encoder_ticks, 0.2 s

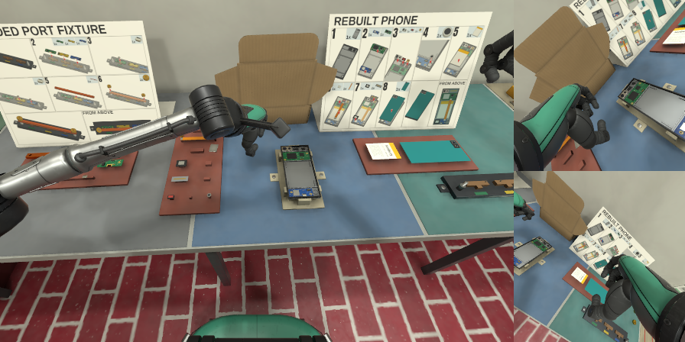R joints 134 95 -103 122 -91 76 -161, 434 -357 291, -1 0 -100, 98 17 -1, 24, tips 17 20 106, 16 73 108, 6 44 74, -10 40 66, -21 39 59. L joints 67 34 -72 108 33 -66 55, 529 -1 88, 9 -10 -99, -93 34 -12, 14, tips 18 -27 106, 17 -67 108, 7 -43 74, -10 -40 66, -21 -39 59. Torso joints 231. Base. Head 0 45. Camera 141 0 493, 60 0 -80, 0 -100 0
3574,3132,879,3440,1009,2917,212,24,17,20,106,16,73,108,6,44,74,-10,40,66,-21,39,59,2807,2439,1225,3282,2426,1298,2674,14,18,-27,106,17,-67,108,7,-43,74,-10,-40,66,-21,-39,59,231,0,0,2048,2048,2560

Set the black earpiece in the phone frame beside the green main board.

3573,3132,878,3439,1008,2917,212,24,17,20,106,16,74,108,6,44,74,-10,40,66,-21,39,59,2812,2565,1229,3335,2584,1407,2475,14,18,-26,106,17,-67,108,7,-43,74,-10,-41,66,-21,-39,60,231,0,0,2048,2049,2558
